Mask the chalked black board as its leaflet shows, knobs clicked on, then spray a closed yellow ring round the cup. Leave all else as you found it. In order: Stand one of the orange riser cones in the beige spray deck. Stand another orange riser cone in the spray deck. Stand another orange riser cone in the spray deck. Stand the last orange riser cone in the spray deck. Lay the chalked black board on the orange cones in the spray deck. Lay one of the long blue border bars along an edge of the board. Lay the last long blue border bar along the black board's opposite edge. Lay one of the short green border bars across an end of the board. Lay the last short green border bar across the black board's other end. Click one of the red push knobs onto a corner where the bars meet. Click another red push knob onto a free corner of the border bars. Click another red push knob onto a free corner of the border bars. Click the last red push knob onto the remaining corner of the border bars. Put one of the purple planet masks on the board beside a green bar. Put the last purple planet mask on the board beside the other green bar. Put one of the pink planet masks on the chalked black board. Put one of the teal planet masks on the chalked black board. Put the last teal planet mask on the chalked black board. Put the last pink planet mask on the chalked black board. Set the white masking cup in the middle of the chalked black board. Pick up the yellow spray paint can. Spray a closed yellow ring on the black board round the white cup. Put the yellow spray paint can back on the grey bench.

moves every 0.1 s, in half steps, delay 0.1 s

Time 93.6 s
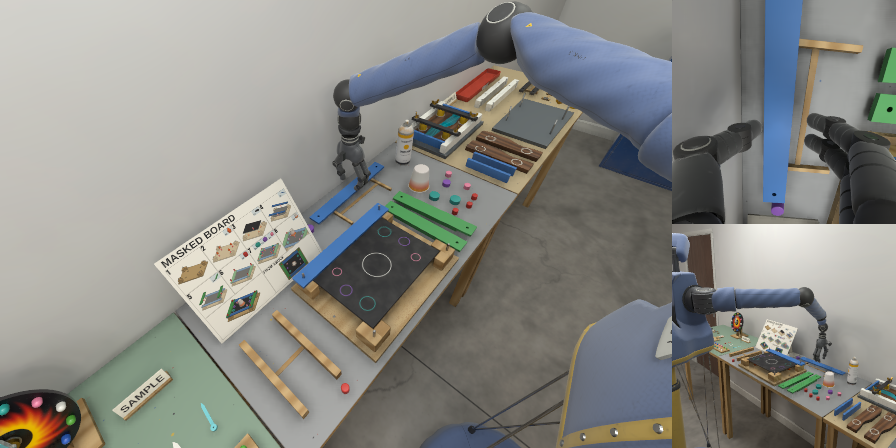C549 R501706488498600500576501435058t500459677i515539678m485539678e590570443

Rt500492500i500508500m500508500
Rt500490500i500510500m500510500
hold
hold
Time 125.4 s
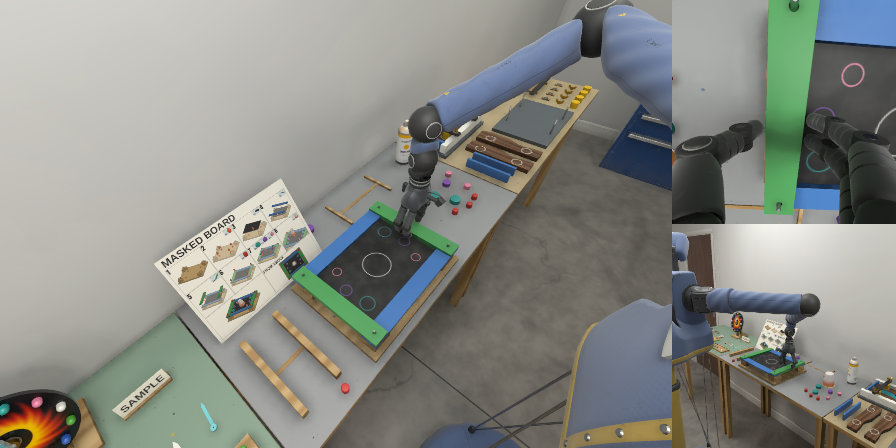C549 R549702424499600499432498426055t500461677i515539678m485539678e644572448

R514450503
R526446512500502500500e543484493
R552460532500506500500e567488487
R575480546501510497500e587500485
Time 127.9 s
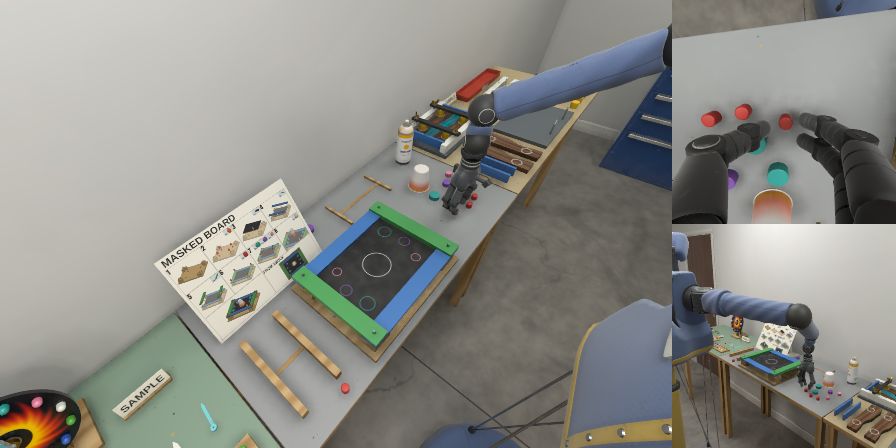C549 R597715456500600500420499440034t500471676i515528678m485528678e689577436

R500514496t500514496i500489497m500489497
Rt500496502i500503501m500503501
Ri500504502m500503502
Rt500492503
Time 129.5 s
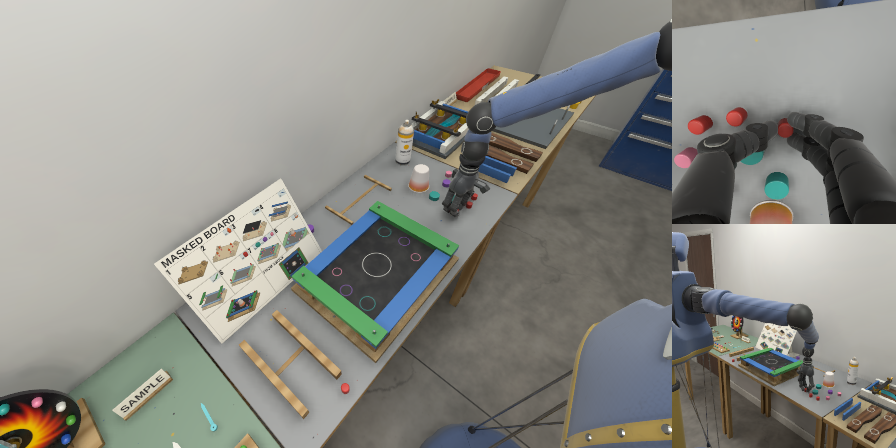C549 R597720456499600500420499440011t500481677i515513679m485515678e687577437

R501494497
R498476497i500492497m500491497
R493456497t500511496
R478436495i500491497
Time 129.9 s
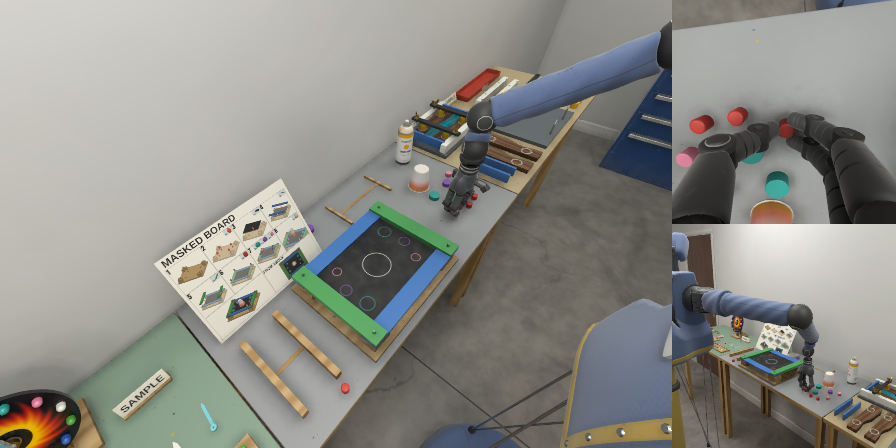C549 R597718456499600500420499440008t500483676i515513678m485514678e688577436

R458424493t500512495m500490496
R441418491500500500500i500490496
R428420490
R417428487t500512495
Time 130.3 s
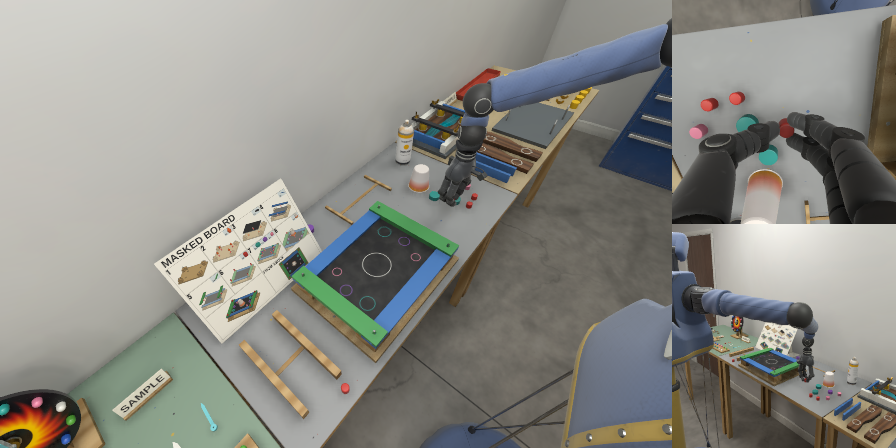C549 R589703455499600500420499440007t500484676i515513678m485514678e687575437

R410444487
R400464486e406480531
R395480484e396482530
R392490483e394488526
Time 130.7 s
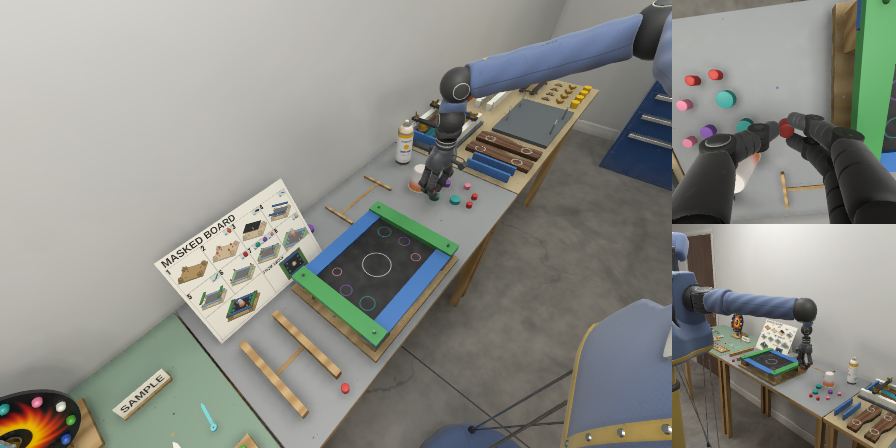C549 R569691453499600500420499440007t500484676i515513678m485514678e670572443

R394496482e394492522
R393494485
R397496485
R406498484
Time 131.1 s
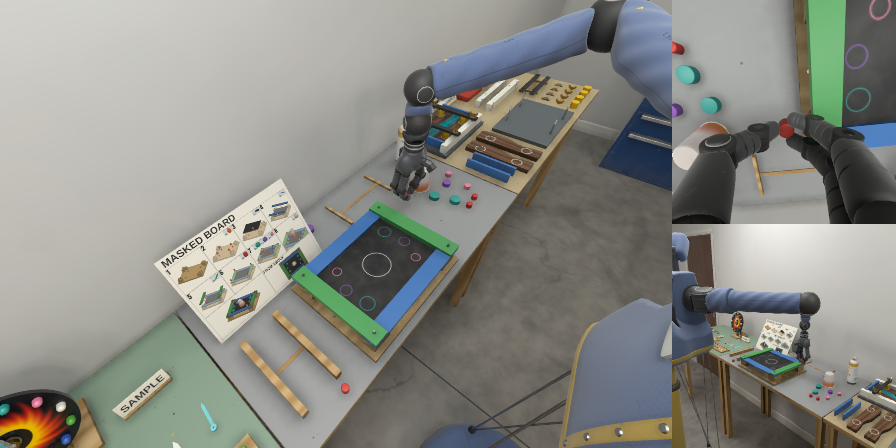C549 R545690450499600500420499440007t500484676i515513678m485514678e647569448

R416496485
R437496489e434498500
R460496492
R480494494
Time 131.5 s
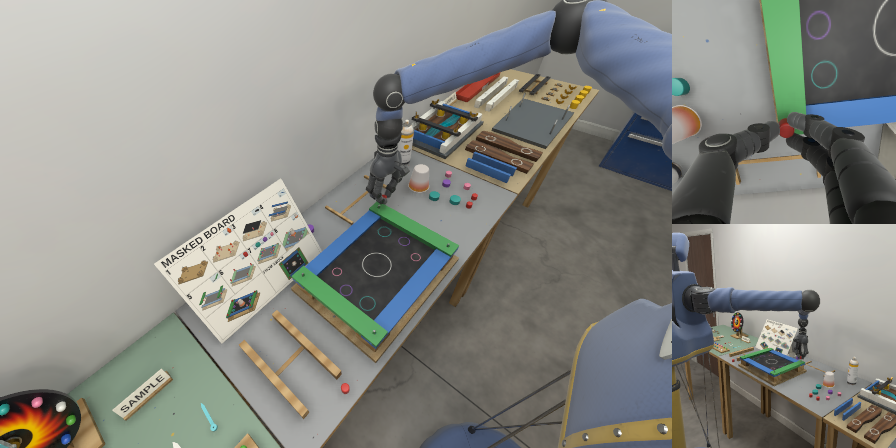C549 R527691448500600499420499440007t500484676i515513678m485514678e628568449

hold
hold
hold
R502510499
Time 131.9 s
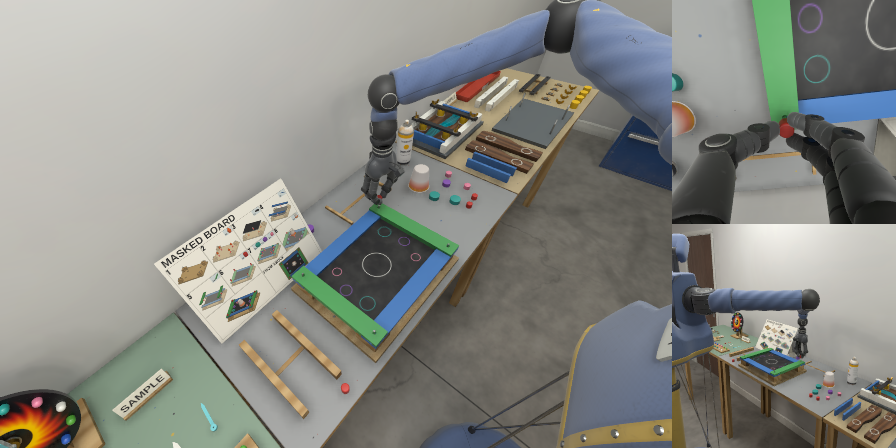C549 R524690447499600500420499440007t500484676i515513678m485514678e626568449

R502522499
R503526498
R503520498
R503516498
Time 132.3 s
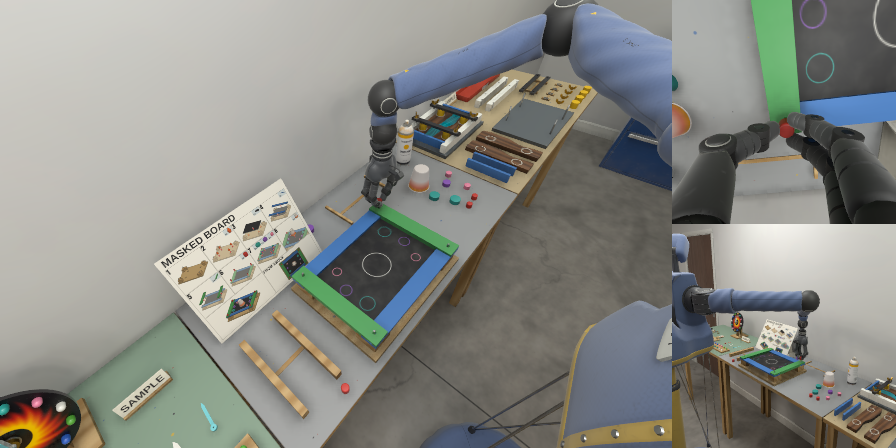C549 R525695447499600500420499440007t500484676i515513678m485514678e625570449

R501512497
hold
R501500497
hold
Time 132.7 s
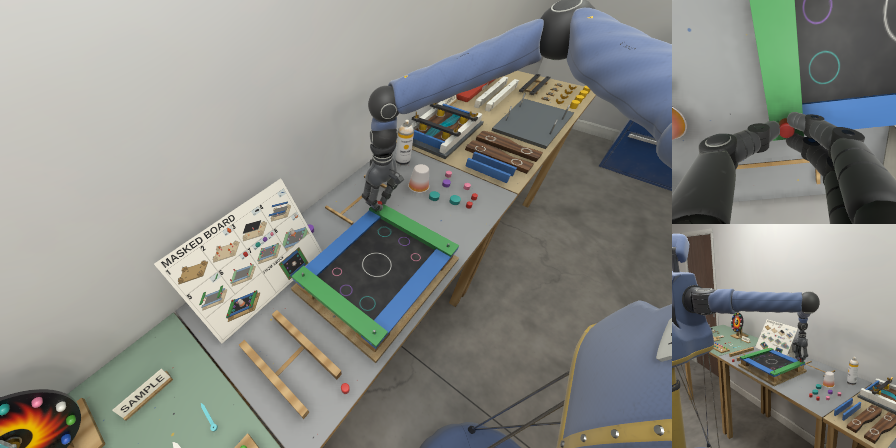C549 R525698448499600499420499440007t500484676i515513678m485514678e625572449

hold
R501504497t500516493i500488495m500487495
R501510497t500525487i500480491m500479491
R501514497t500531483i500476489m500475488
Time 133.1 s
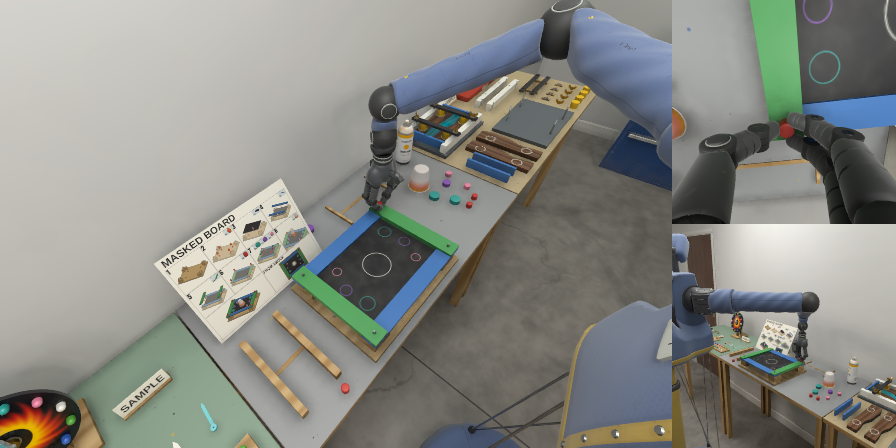C549 R525698448499600500420499440007t500484676i515513677m485514678e625572449

R501520497
R501526497i500476488
R501530497
hold
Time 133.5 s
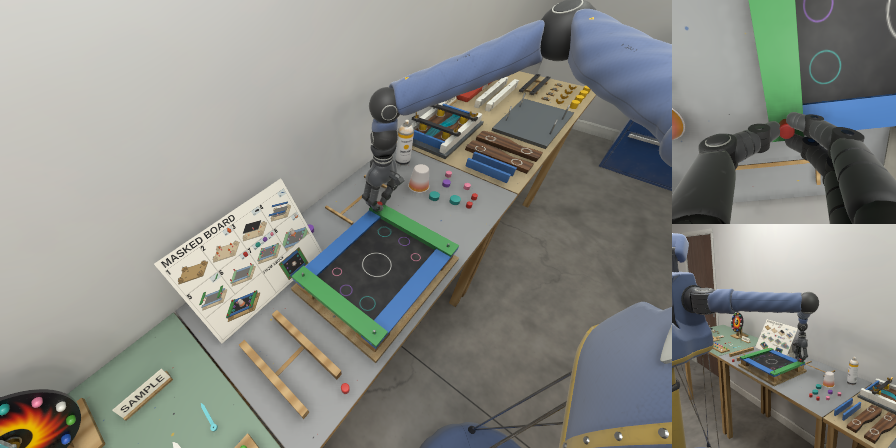C549 R525699448499600500420499440005t500485675i515512677m485512677e625573449

hold
R502520499
R502510499
R501500497501502497500e496496500
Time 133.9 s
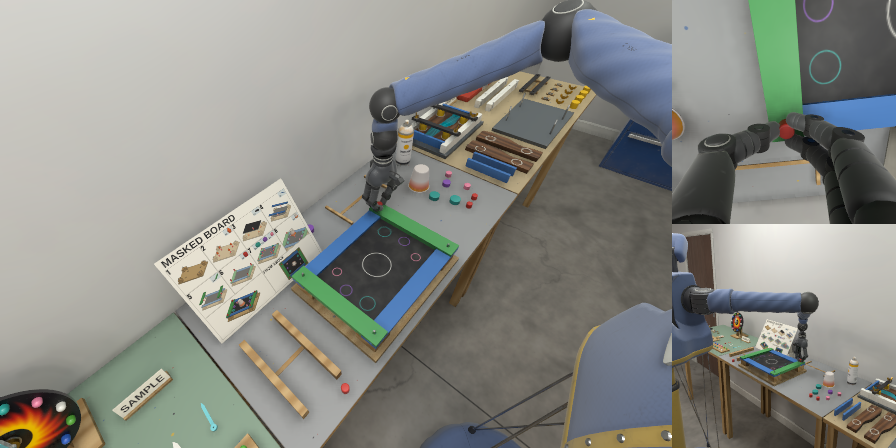C549 R525699448499600500420499440005t500485675i515512676m485512677e624573449

R501492497e496490500
R501492497
hold
hold
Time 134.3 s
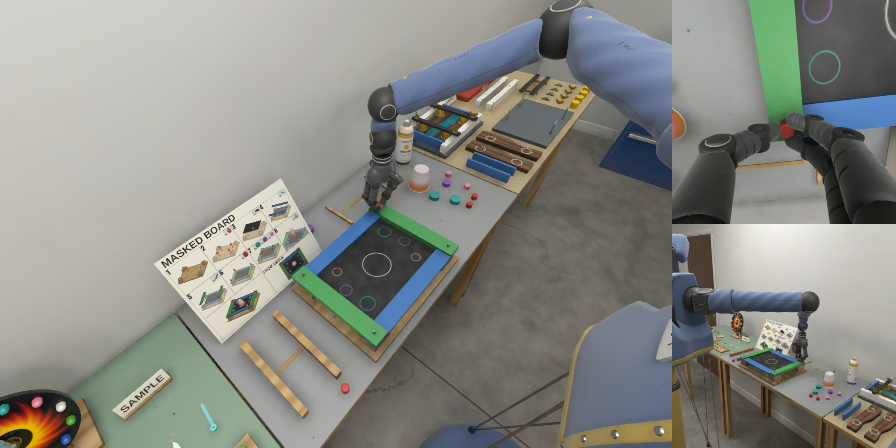C549 R525699448500600499420499440005t500485675i515512676m485513677e624571449

Rt500523488i500482492m500481491
Rt500508497i500494498m500493498
Rt500499500i500501500m500501500
Rt500498500i500502500m500502500
Rt500497500i500503500m500503500
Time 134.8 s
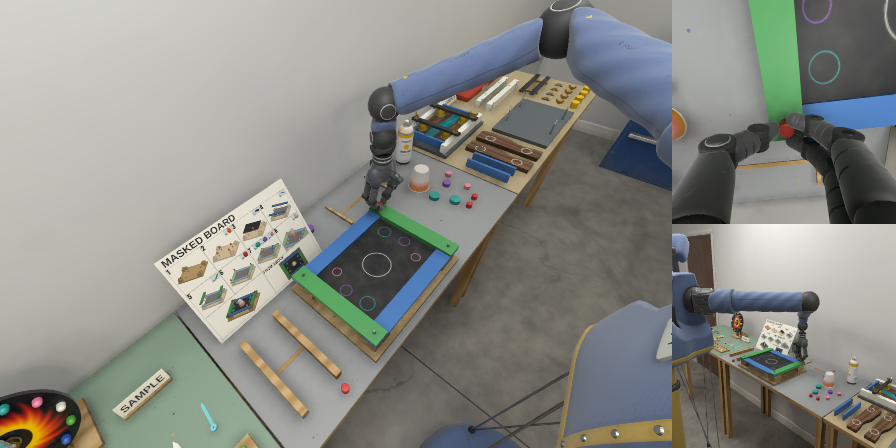C549 R525698447500600499420499440007t500484676i515512677m485513678e624571449

Rt500497500i500504500m500503500
Rt500492500i500510500m500510499
Ri500512501m500511500
Rt500495501i500510501
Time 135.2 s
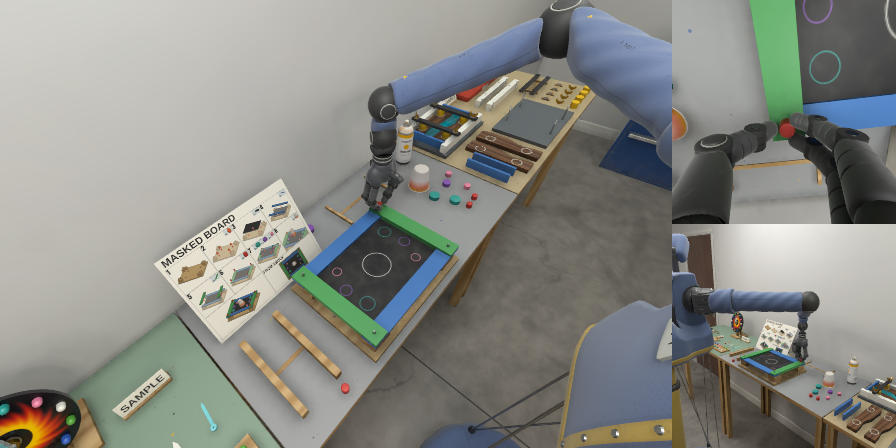C549 R525698448500600500420500440014t500480676i515516677m485517678e624571449

Ri500504501m500503501
R501494497i500500501
R501480497t500499500m500499500
R502464496
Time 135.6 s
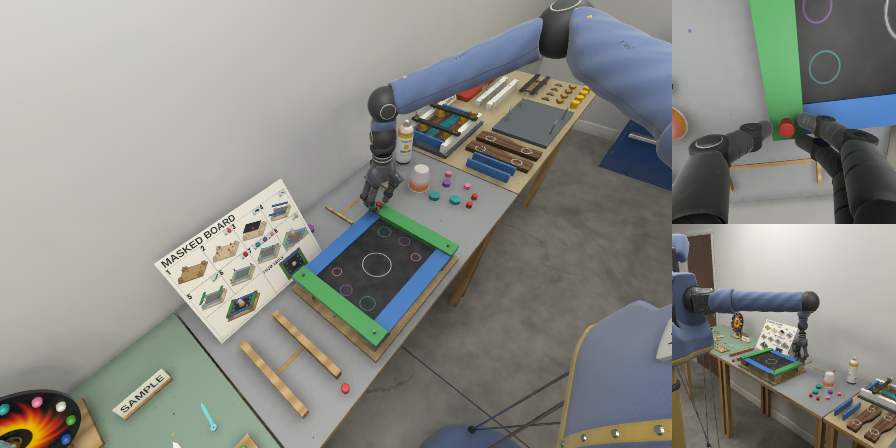C549 R525698448500600500420500440030t500474677i515527678m485526678e624571449

R508452498
R520450502
R540456508500510500500
R562470514499522498500
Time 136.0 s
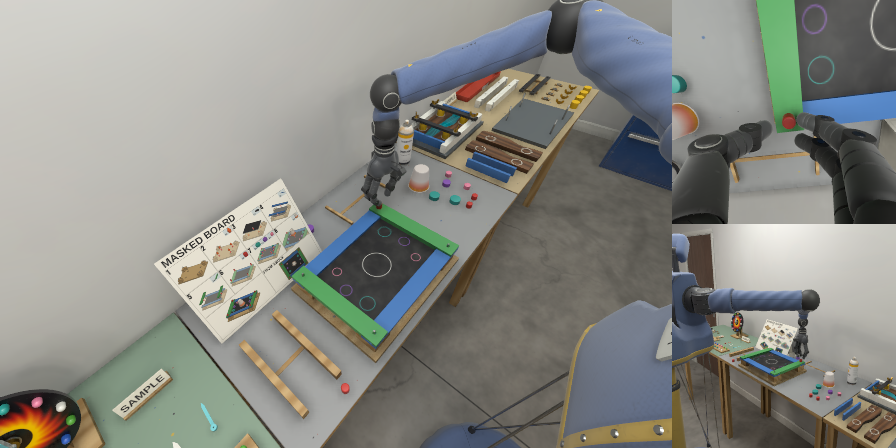C549 R527689448499600500420500440030t500473677i515526679m485526678e628568449

R576484517499530498500
R579492518500534500500e576506494
R579498518500536500500e575508492
R576496517500534500500e571510490
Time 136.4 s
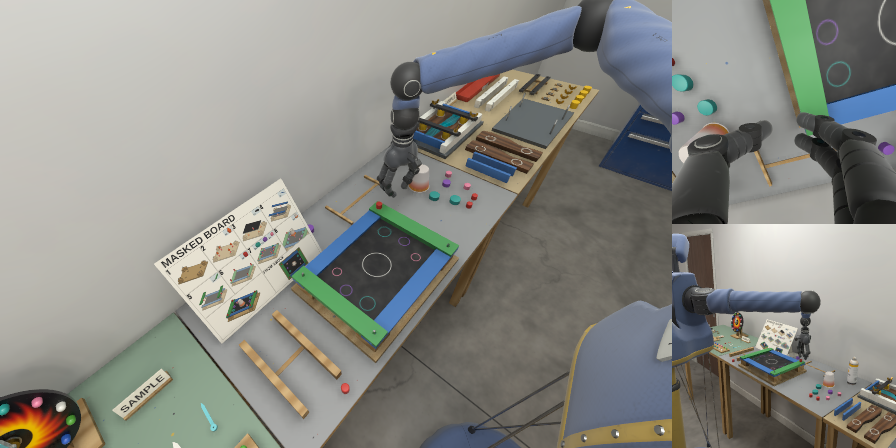C549 R542686452500600500409499458030t500473677i515526679m485526678e644568448

R576496517499536498500e568508489
R576498517499536498500e572510487
R577498519500534500500e570508484
R579498518502534499500e569512482
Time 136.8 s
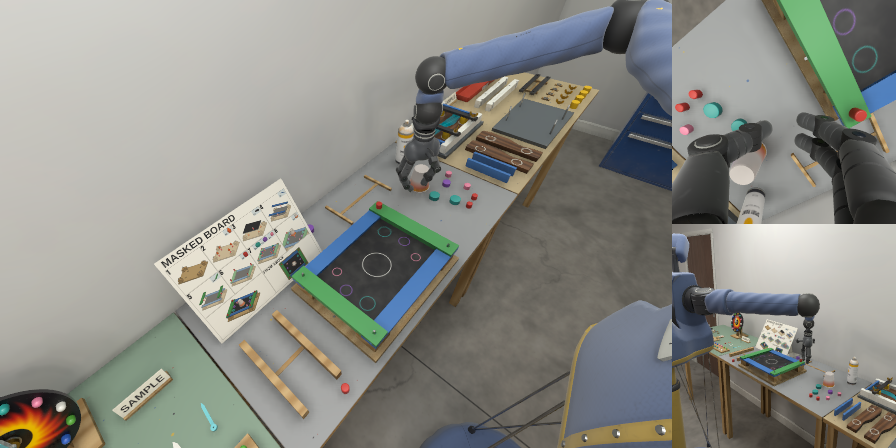C549 R558686457500600499401499484030t500473677i515526679m485526678e661570446

R578496516502536499500
R578496516499536498500
R576496517499534498500
R577498519500534500500
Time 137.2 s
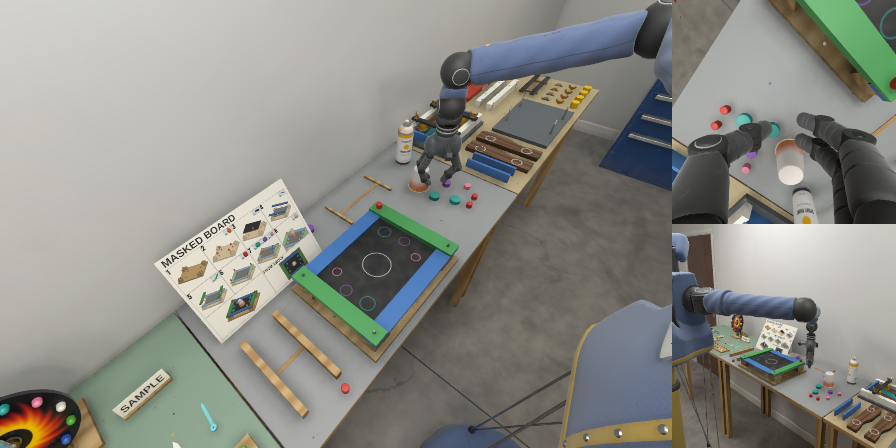C549 R576686461500600499401500511030t500473677i515526679m485526678e677572441

R579500518500534500500
R581502519500534500500
R584512519502534499500
R590524521501532497500
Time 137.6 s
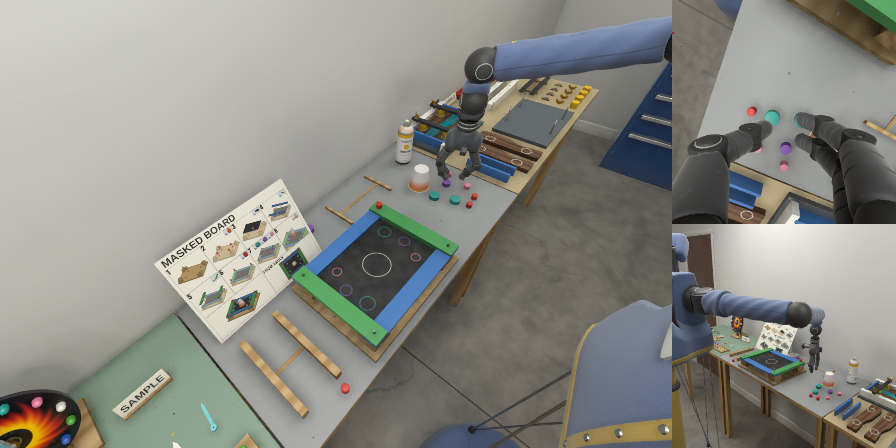C549 R593686466499600499407500536030t500473677i515526679m485526678e692575435

R587540520499526498500
R579554518500516500500
R565560515502508499500e530512480
R550554509502504499500e518510487
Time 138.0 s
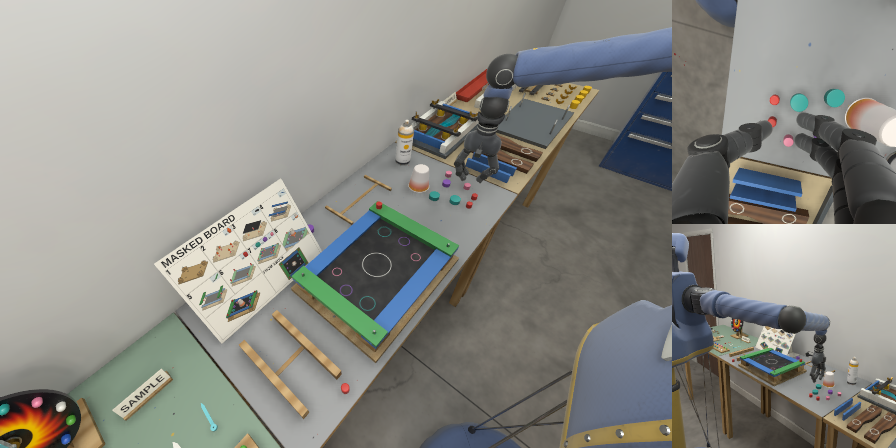C549 R609693470500600498415501553030t500473677i515526679m485526678e703577428

R535542507e511506491
R524528504e504504495
R512512500
hold
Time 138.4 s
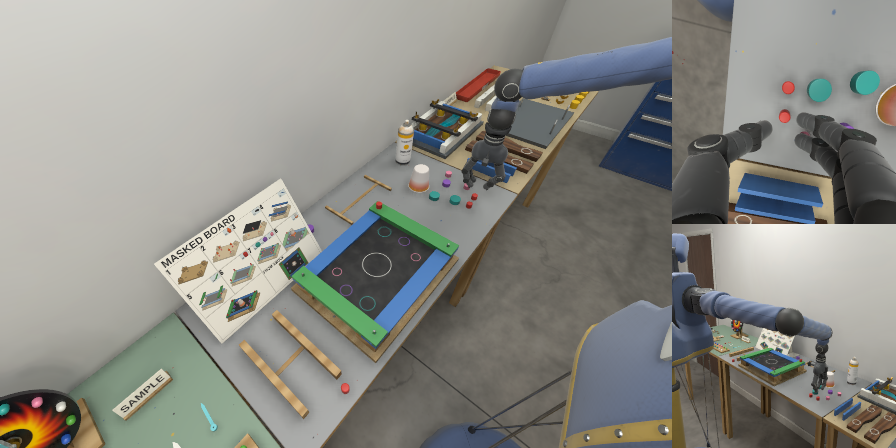C549 R619706473500600498417501555030t500473677i515526679m485526678e706579426

hold
hold
R500512496
R500530496501500502500
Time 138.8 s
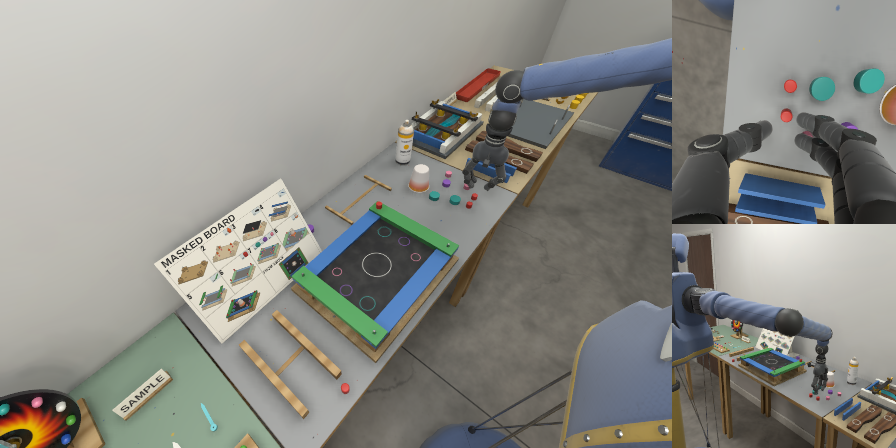C549 R620706473500600499417501555030t500473677i515526679m485526678e707579426

R501544497
R502548499501500502500
R501540497
R501530495
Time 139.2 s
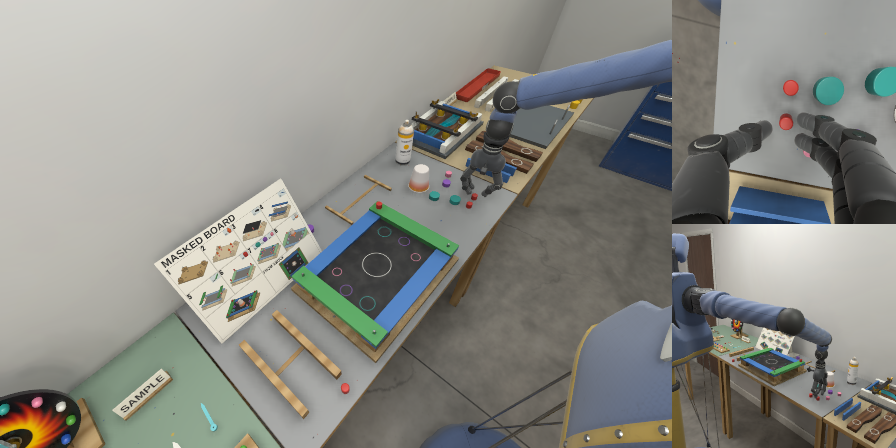C549 R620714473500600499417500555030t500473677i515526679m485526678e704579428

R501514495
R501502497
hold
hold
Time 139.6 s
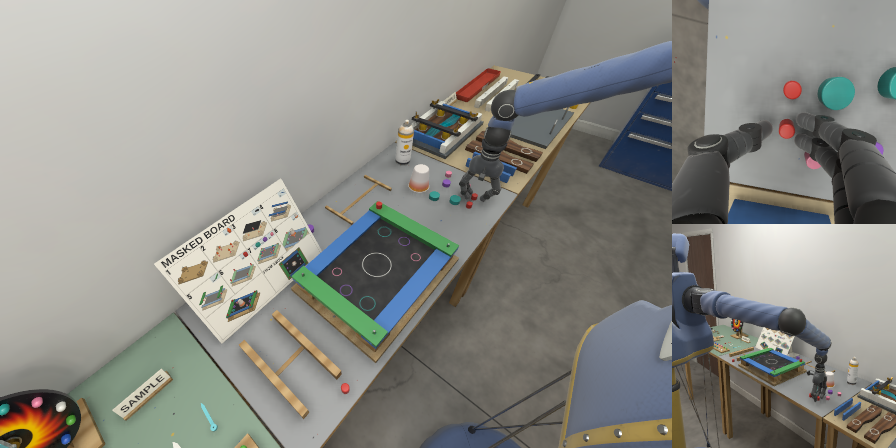C549 R620720473499600499417500555030t500473677i515526679m485526678e702579429

Rt500504500i500495499m500496500
Rt500505500i500494500m500495500
Rt500505500i500494500
Rt500505500i500495500m500495500
Rt500505500i500494500m500495500
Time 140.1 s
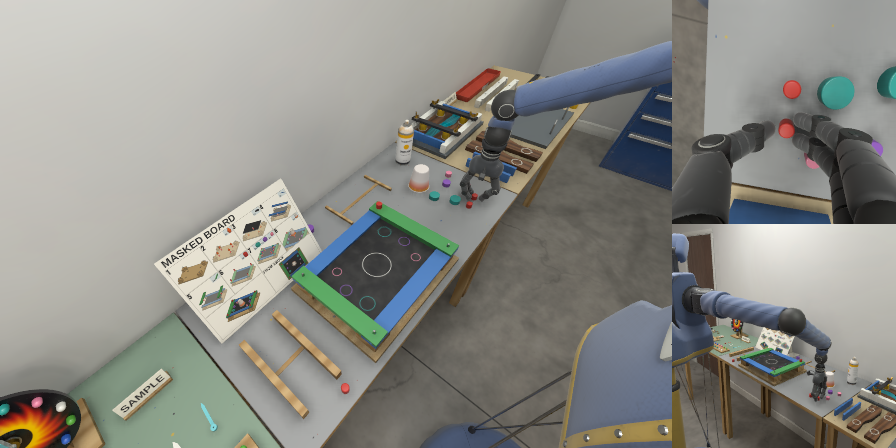C549 R620720473499600499417500555021t500477677i515521678m485522678e702579429

Rt500505500i500494500m500495500
Rt500505500i500495500m500495500
Rt500499500i500499500m500495500
Rt500501500i500498499m500499500
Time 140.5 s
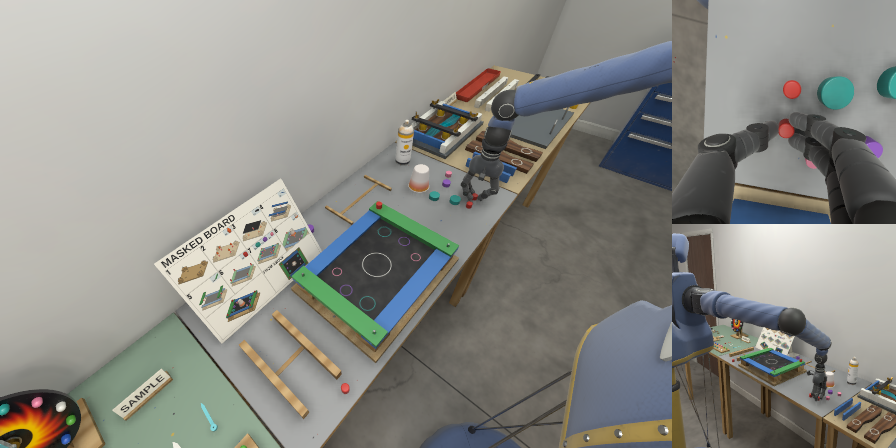C549 R620720473499600499417500555011t500482677i515516679m485517678e702579429

Rt500506498i500494498m500497499
Rt500511496i500492497m500495498
Rt500511496i500492497m500494497
R501492497i500492497m500493497
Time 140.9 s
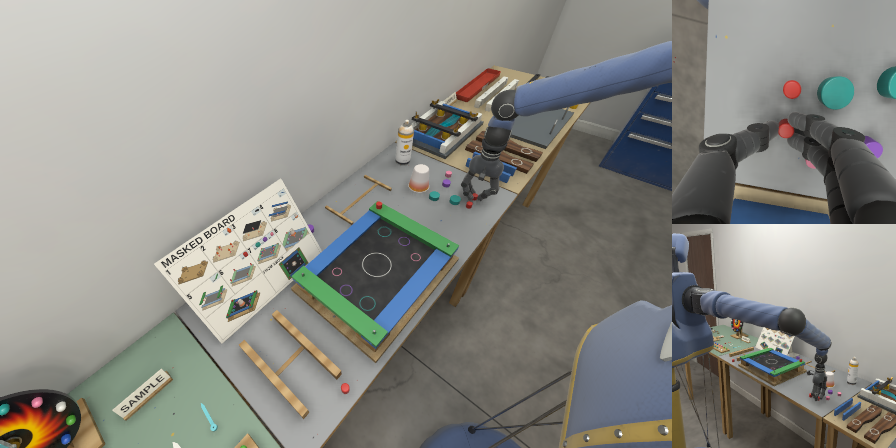C549 R620720473499600499417500555009t500483677i515514678m485515678e702579429

R500476496
R497456490
R486440473i500492497
R474428457t500510496i500491497m500492497
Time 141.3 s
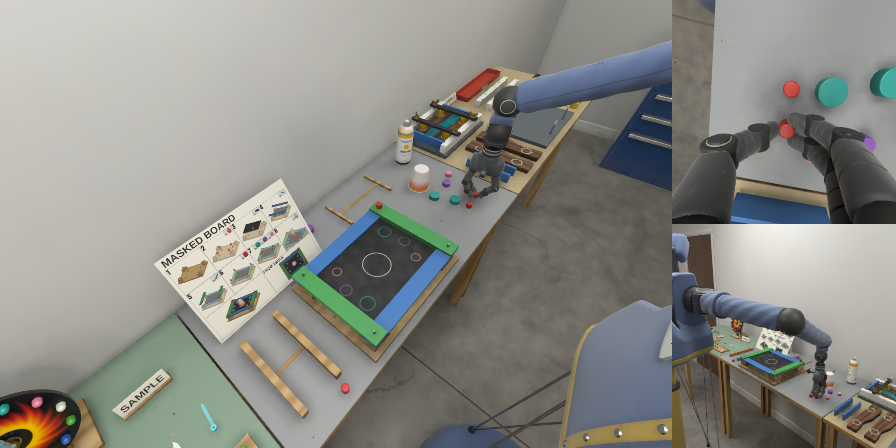C549 R620716473499600499417499555008t500484676i515514678m485515678e705579428

R466422444t500511495i500490496
R458422434t500513495i500489496m500490496
R453432426
R450444421t500513495
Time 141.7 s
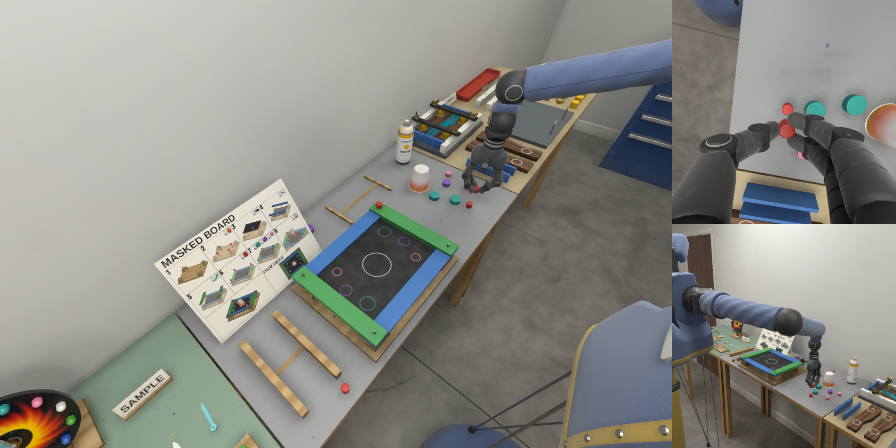C549 R613700462499600500417499555008t500484676i515514678m485515678e708578425

R446458414
R441474407
R441488402
R442496404
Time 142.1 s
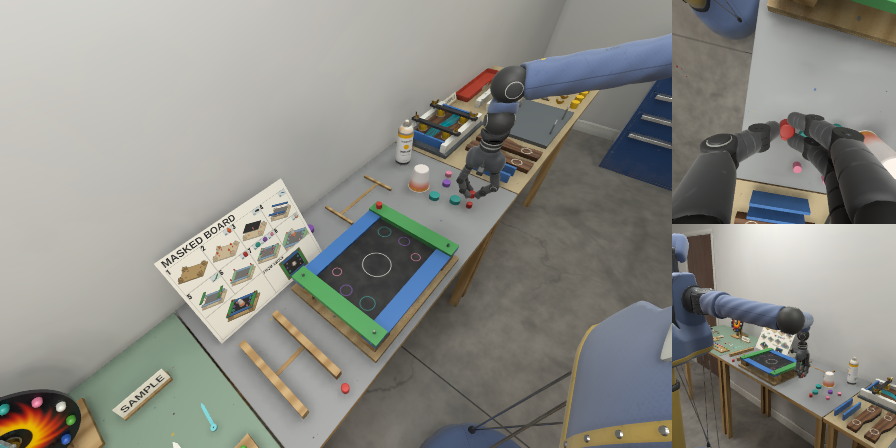C549 R601691444499600500417499555007t500484676i515514678m485515678e703577428

R440498405
R440498405
R442498404
R443496406
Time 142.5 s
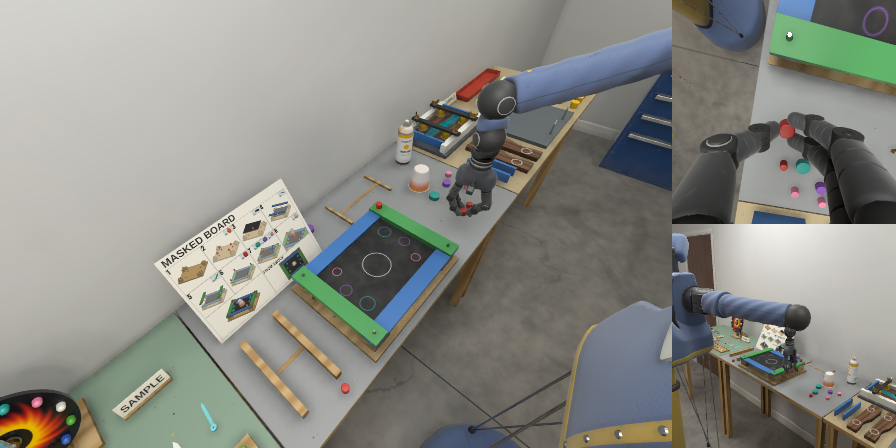C549 R590691426500600500417500555007t500484676i515514678m485515678e690577435

R447496413
R455496425
R468498442
R478498460
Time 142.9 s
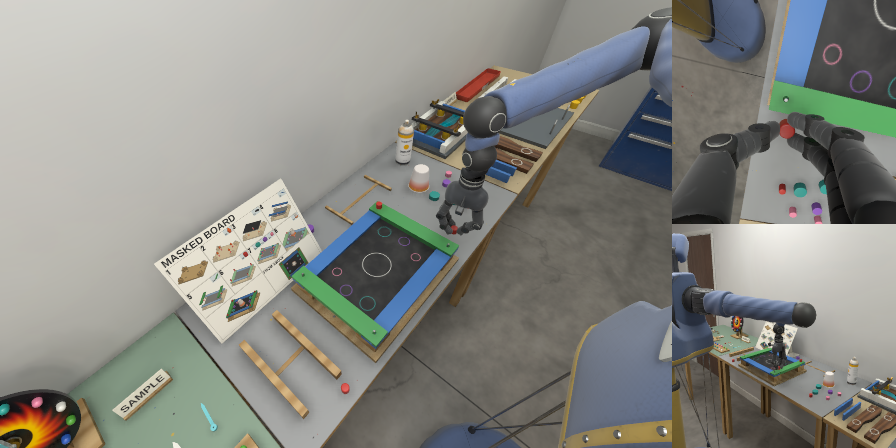C549 R577690406500600500417500555007t500484676i515514678m485515678e673578442

R489498478
Re488458503
Re495458503
R501496497
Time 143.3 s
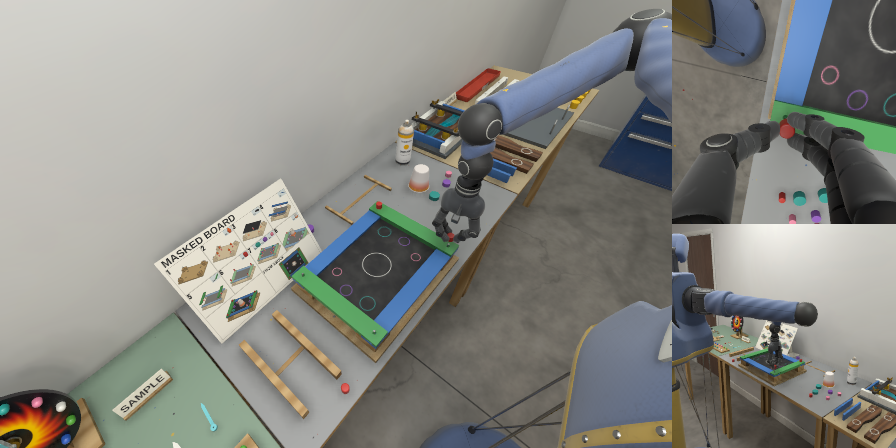C549 R574691401500600499417500555007t500484676i515514678m485515678e667579444

Re492456502
Re492458502
R500498496
Re489456502
R500498496
Re490458503
hold
Re492458502
